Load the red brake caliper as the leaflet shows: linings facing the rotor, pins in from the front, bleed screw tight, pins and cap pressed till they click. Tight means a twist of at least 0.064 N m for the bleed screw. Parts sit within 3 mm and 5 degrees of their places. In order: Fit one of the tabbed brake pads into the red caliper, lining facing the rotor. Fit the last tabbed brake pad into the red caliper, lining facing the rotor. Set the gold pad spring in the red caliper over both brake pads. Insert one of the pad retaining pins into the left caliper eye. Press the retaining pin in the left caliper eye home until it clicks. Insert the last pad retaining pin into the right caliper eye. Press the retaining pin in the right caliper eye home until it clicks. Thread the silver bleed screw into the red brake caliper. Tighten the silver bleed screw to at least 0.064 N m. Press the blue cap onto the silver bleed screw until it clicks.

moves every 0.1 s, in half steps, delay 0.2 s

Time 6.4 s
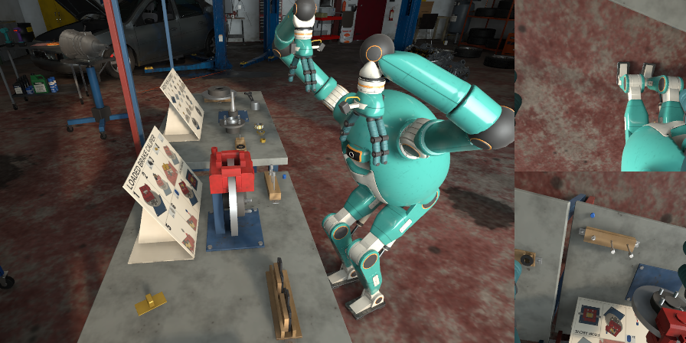C530 R535576536500600500539500408126t500425646i512574647m488574647e524553601 L565593437501600500461501592126t500575645i512426647m488426647e626569412

hold
R500496500 L500496500
R502484501e503484502 L502482501e500486500
R503468502e508466502 L502466501e503470502
R504454500499500502500e509458501 L502456501499500502500e502458504
R503446499e509456496 L502448501e501454505
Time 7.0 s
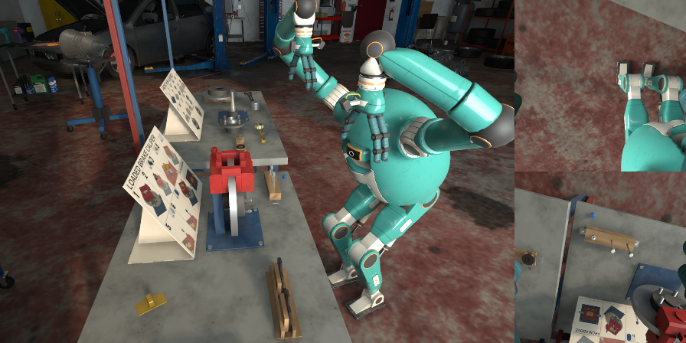C530 R536571536500600500539500408126t500425646i512574647m488574647e525549601 L565589438500600500461500592126t500575645i512426647m488426647e626566412

R500448500e512454500 L502448501e501452505
R499456502e508456502 L500456500e502456504
R502458501e508456502 L500456500e502458504
R502456501e508456502 L500456500e504456505
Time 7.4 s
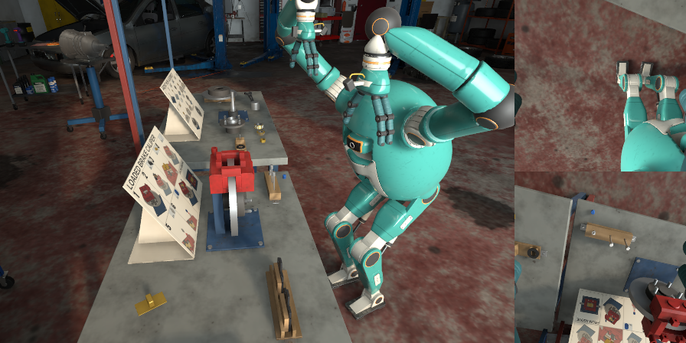C530 R536560536499600500539500408126t500425646i512574647m488574647e527539601 L565578438500600499461501592126t500575645i512426647m488426647e626556414

R500458500e508458502 L500458500499500502500e503458502
R500460500e506458501 L500460500e503460502
R498460499e506460501 L500460500500500500500e501458503
R497468498e505462503 L498468499501500498500e501462503
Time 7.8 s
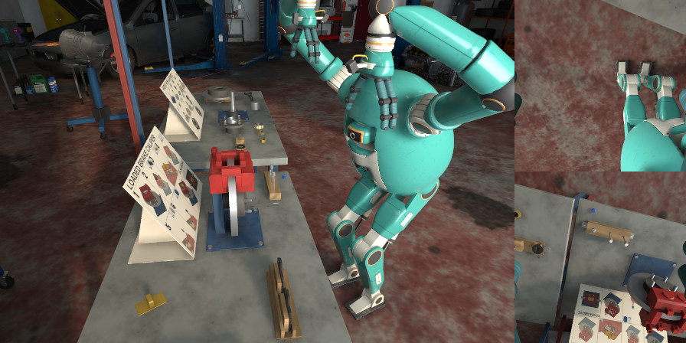C530 R536551537499600500539500408126t500425646i512574647m488574647e529530601 L565568438499600499461501592126t500575645i512426647m488426647e627546414

R495484497e501472505 L497486498e502472501
R495500497501500498500 L495500497501500498500
hold
hold
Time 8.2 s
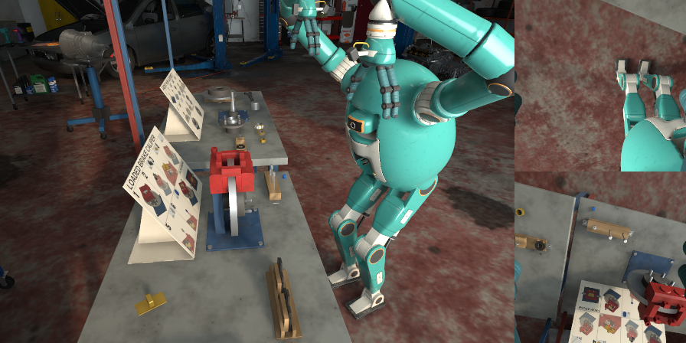C530 R536547536500600500539500408126t500425646i512574647m488574647e529524602 L565564438500600500462500592126t500575645i512426647m488426647e627540415

R502494501
hold
R499502506t500506500i500494500m500494500 Lt500494500i500506500m500506500
R490510522t500512500i500488500m500488500 Lt500488500i500512500m500512500
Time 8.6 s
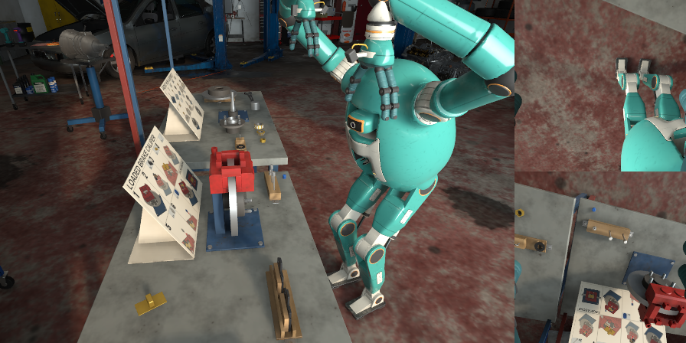C530 R535547536500600500539500408126t500425646i512574647m488574647e529524601 L565564437501600500462500592126t500575645i512426647m488426647e627540414

R481526542 Lt500488500i500512500m500512500
R473556558t500510499i500490499m500490499 Lt500490500i500511500m500511500
R469582565t500507500i500489500m500489500 Lt500493500i500511500m500511500
R472600560t500506500i500489500m500489500e493550584 Lt500495500i500511500m500511500
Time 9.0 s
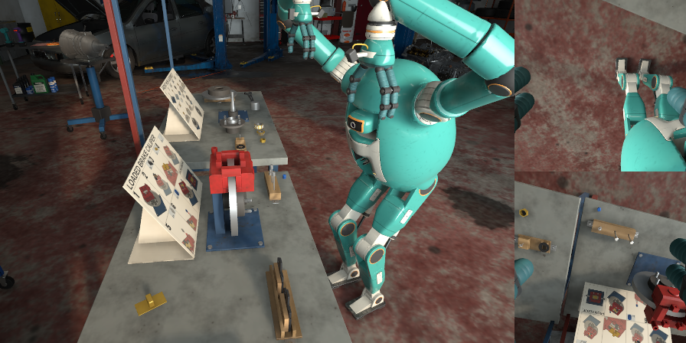C530 R532554544500600500539500408107t500437646i512561647m488561647e527529611 L565564437501600500461500592106t500562646i512439647m488439647e627540414

R475604555t500505500i500488500m500488500 Lt500495500i500511500m500511500
R475596559t500506500i500489500m500489500 Lt500494500i500511500m500511500
R473580563t500507500i500488500m500488500 Lt500493500i500511500m500511500
R475550555t500508500i500488500m500488500 Lt500492500i500511500m500511500
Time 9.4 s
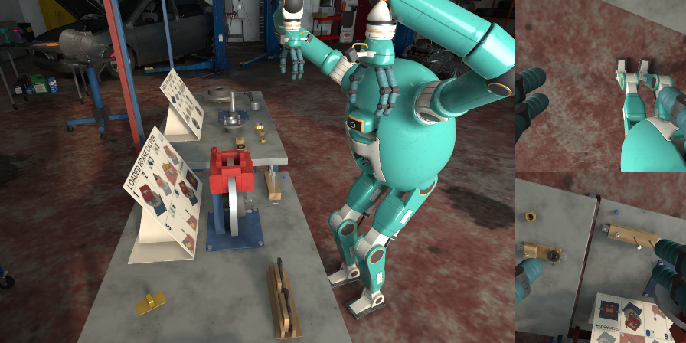C530 R526576558500600500539500408086t500445646i512548647m488548647e527541629 L565564437501600500461500592087t500556646i512452647m488452647e627540414

R482524540t500509500i500488500m500488500 Lt500491500i500512500m500512500
R492508518t500509500i500488500m500488500 Lt500491500i500512500m500512500
R498502503t500509500i500488500m500488500 Lt500491500i500512500m500512500
R500500500t500509500i500489500m500489500 Lt500491500i500512500m500512500
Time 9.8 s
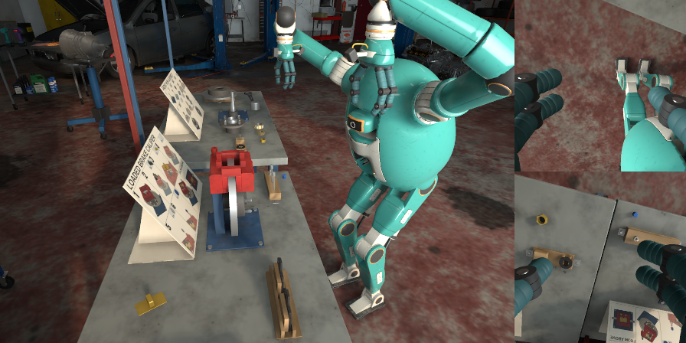C530 R522583567500600500539500408063t500454646i512534647m488534647e530546638 L565564438501600500461500592064t500546646i512465647m488465647e627540414

Rt500511500i500495500m500495500 Lt500489500i500506500m500506500
Rt500512500i500495500m500495500 Lt500488500i500505500m500505500
Rt500512500 Lt500488500
Rt500503499i500496499m500496499 Lt500496499i500505499m500505499
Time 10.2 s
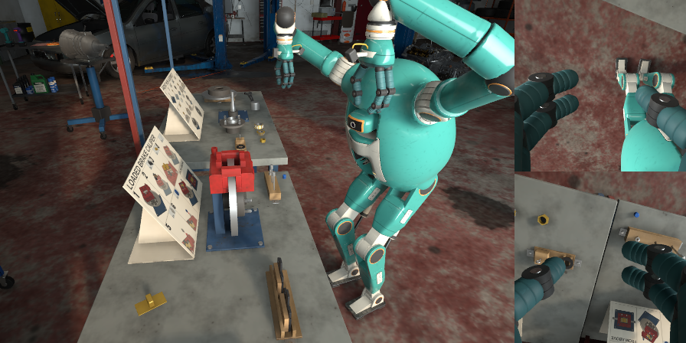C530 R522583567500600500539500408042t500466646i512525647m488525647e530546638 L565564437501600500461500592042t500534646i512475647m488475647e627540414

Rt500502500i500499500m500499500 Lt500498500i500501500m500501500 B502503499
Rt500503499i500498499m500498499 Lt500495499i500503499m500503499 B505507496
Rt500512497i500493498m500493498 Lt500487497i500507498m500507498 B509511494
Rt500501500i500501500m500501500 Lt500496500i500499500m500499500 B513515492
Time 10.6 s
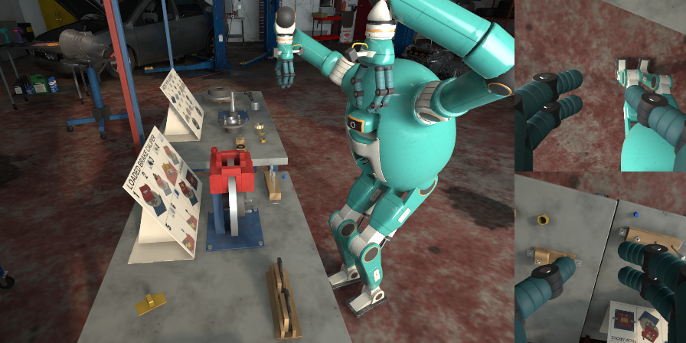C530 R522583566500600500538500408034t500472646i512522646m488522646e530546637 L564564437500600500462501592033t500528646i512478647m488478647e626540413

Rt500502500i500499500m500499500 B516519490
Rt500498501i500504501m500504501 B518522488
Rt500500501 B521525487
B523528485
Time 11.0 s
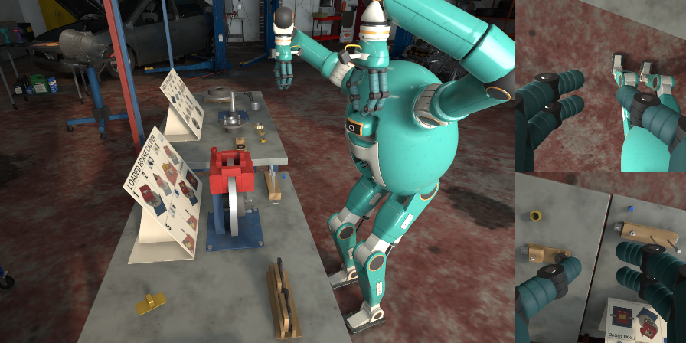C530 R520583559500600500536500407028t500476645i512521646m488521646e530546630 L557564428501600500465501594028t500523645i512478646m488478646e619540403

B525530483
B527532482
B529535481
B530536481
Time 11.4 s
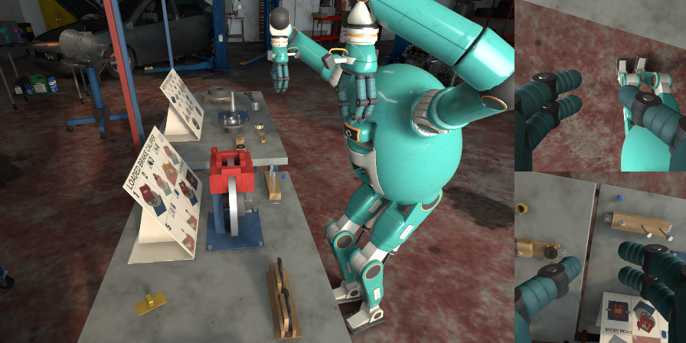C530 R515583548500600500531500405030t500476646i512522646m488522646e529546619 L547564416501600500469501595029t500524646i512477646m488477646e606540387

B531536480
B531537480
B531537480
B530536480
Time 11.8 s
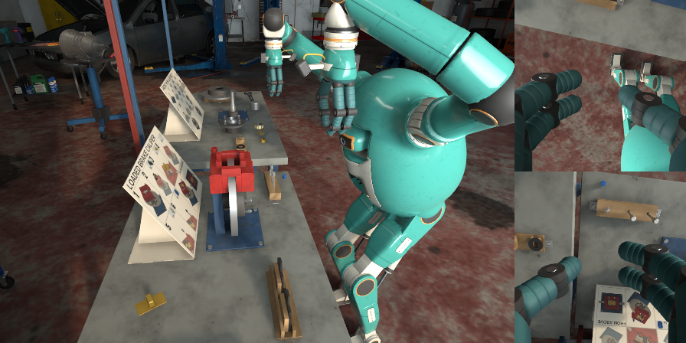C530 R509583535500600500525500403030t500476646i512522646m488522646e527546604 L532564401501600500475501597029t500524646i512477646m488477646e590540369

B529535481
B528534482
B527532483
B525530484
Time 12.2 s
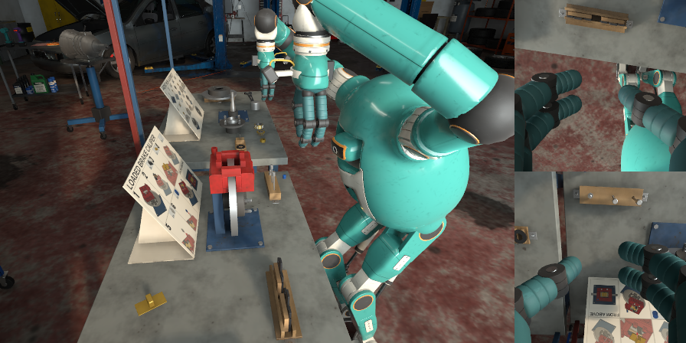C530 R503583522500600500519500402030t500476646i512522646m488522646e525546591 L518564387501600500481500598029t500524646i512477646m488477646e574540352

B523527485
B520524486
B517521488
B514518491
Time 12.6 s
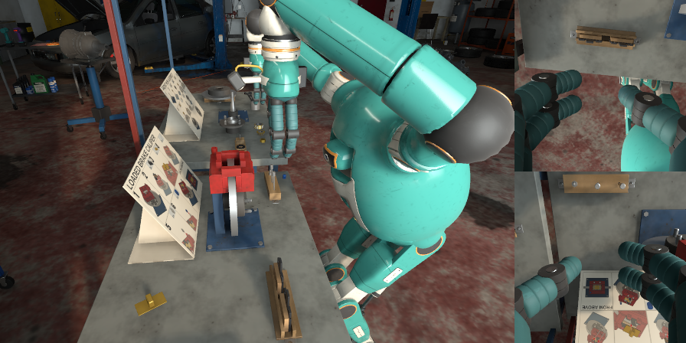C530 R497583513500600500515500401030t500476646i512522646m488522646e522546580 L505564377501600500486500599029t500524646i512477646m488477646e560540340

B511514493
B508510495
B505506497
hold
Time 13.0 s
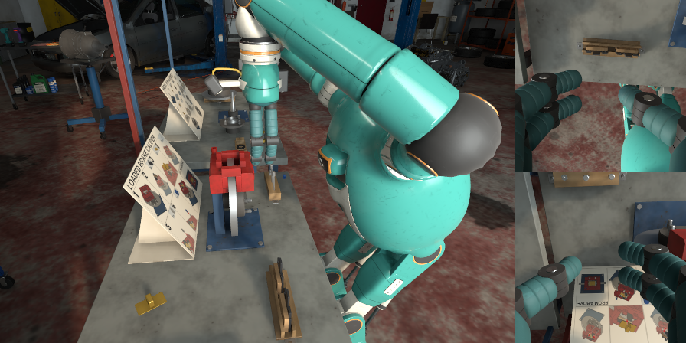C530 R494583508500600500512500401030t500476646i512522646m488522646e520546575 L499564372501600500488500599029t500524646i512477646m488477646e553540333

hold
hold
E493506
E481516
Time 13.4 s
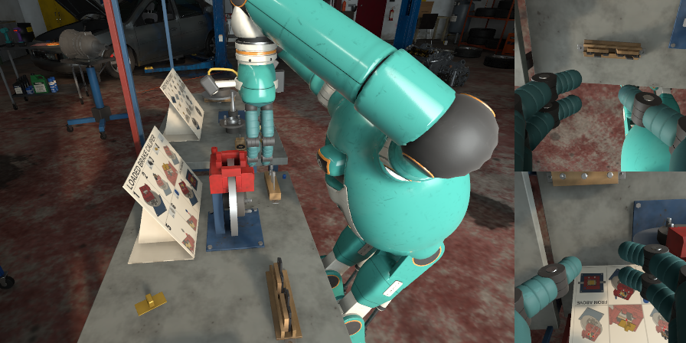C530 R494583508500600500512500401030t500476646i512522646m488522646e520546574 L499564372500600500488500599029t500524646i512477646m488477646e552540333

E474522
E479518
hold
hold
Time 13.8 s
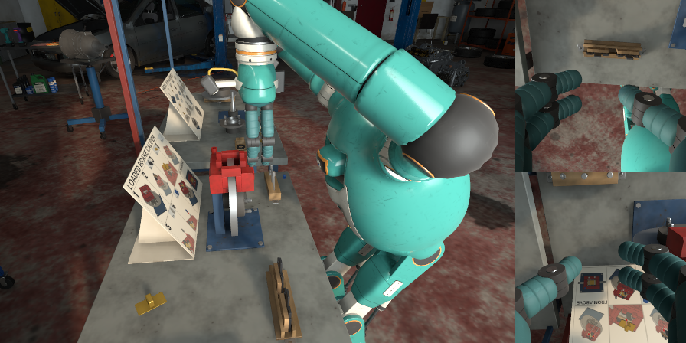C530 R493583508500600500512500401030t500476646i512522646m488522646e520546574 L499564372500600500488500599029t500524646i512477646m488477646e552540333

hold
hold
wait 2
L506512513500506500500
L514528530500514500500
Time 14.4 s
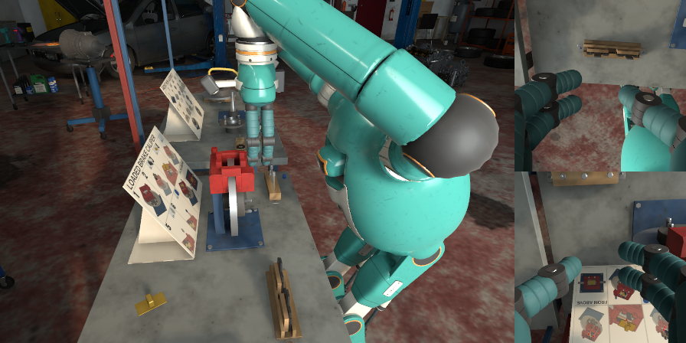C530 R493583508500600500512500401030t500476646i512522646m488522646e520546574 L499564372500600500488500599029t500524646i512477646m488477646e552540333

L521548548500526500500
L526566558500538500500
L528580561500548500500
L526586558502556500500
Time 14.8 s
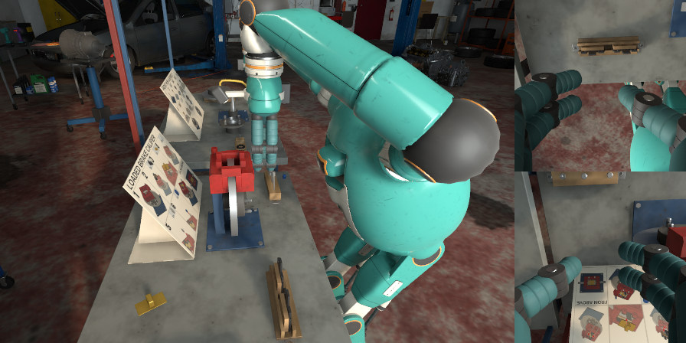C530 R493583508500600500512500401030t500476646i512522646m488522646e520546574 L503574381500600499508501600029t500524646i512477646m488477646e552542332

L523588552502560500500e492512497
L520588543500560500500
L517588537500560500500
L513590534502560500500
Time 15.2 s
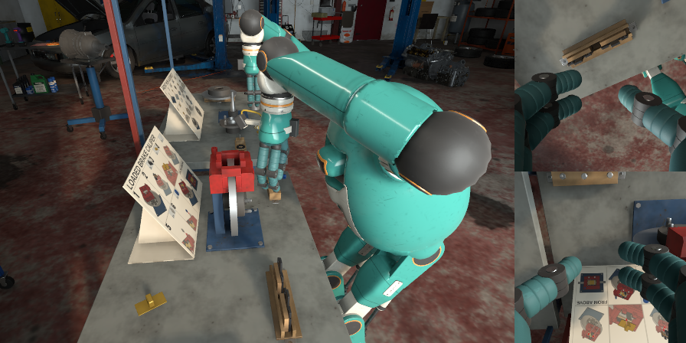C530 R493583508500600500512500401030t500476646i512522646m488522646e520546574 L509594393500600499550501587029t500524646i512477646m488477646e550545331

L512590530502560500500
L510594526500560500500e471522504
L509600522500558500500
L508606517500556500500
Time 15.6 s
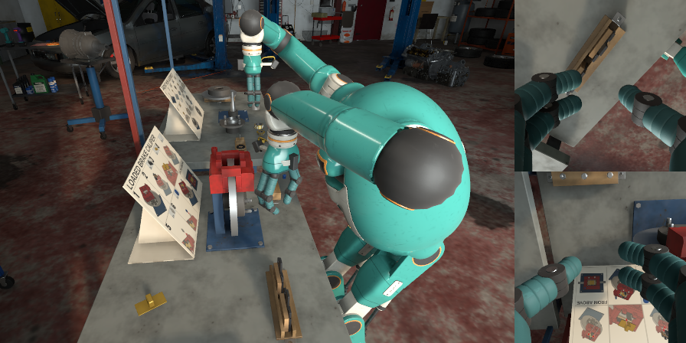C530 R493583508500600500512500401030t500476646i512522646m488522646e520546574 L512614399500600499583500555030t500524646i512477646m488477646e543551332

L506606513500550500500
L505596509502542500500
L501574504502528500500e479534505
L500550502500516502500
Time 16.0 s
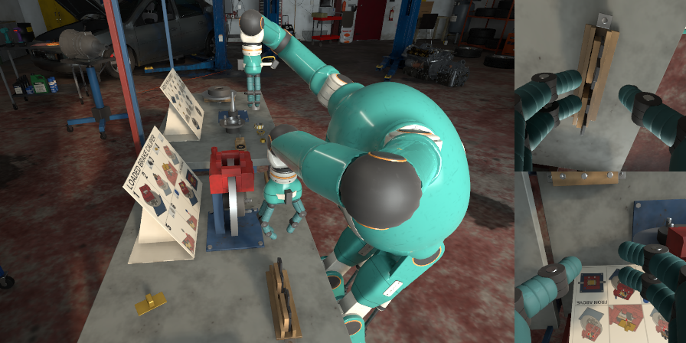C530 R493583508500600500512500401030t500476646i512522646m488522646e520546574 L514637403501600500598499520030t500524646i512477646m488477646e535561333

L500524500500508502500
hold
hold
L500500500
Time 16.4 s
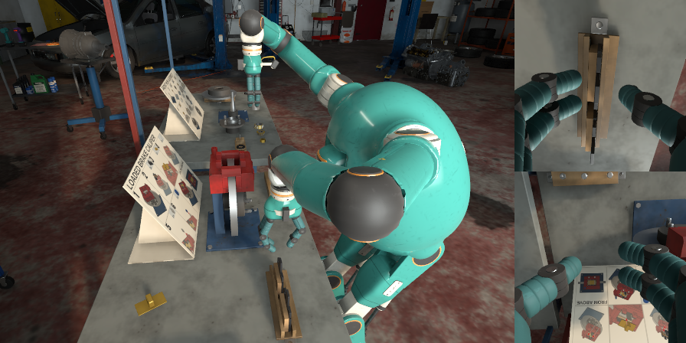C530 R493583508500600500512500401030t500476646i512522646m488522646e520546574 L514643403500600500599500512030t500524646i512477646m488477646e533564333

L500502498t500495500i500504500m500504500
L502512488i500505500m500505500
L503524478500502500500t500495500
L503534476t500497499i500502500m500502500
L501538482500502500500t500491497i500506498m500506498
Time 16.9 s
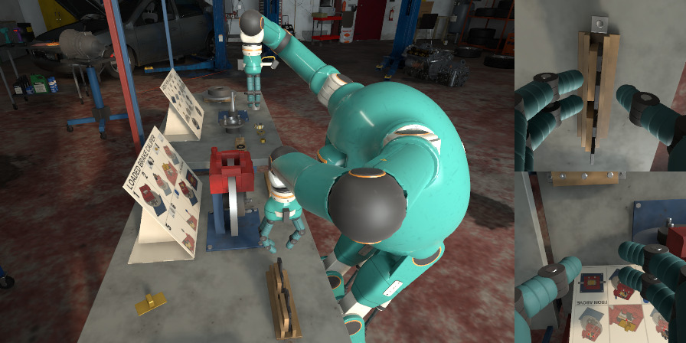C530 R493583508500600500512500401030t500476646i512522646m488522646e520546574 L514645401500600500599500512022t500520646i512480647m488480647e535565332

L499540490t500497499i500502499m500502499
L501538496t500494499i500504499m500504499
L500534500t500504501i500499501m500499501
L500528500t500504501
